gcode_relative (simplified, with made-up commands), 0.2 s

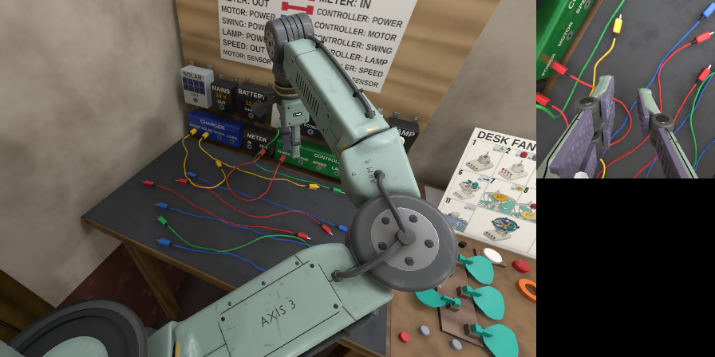R 741 -57 182, 15 -15 -98, -83 -55 -5, 22. Base. Camera 252 -152 523, 70 22 -68, 36 -93 8

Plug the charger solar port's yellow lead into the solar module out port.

G91 G1 X16.8 Y-35.3 Z-33.2 A-1.1 B0.4 C-5.7 S22.1
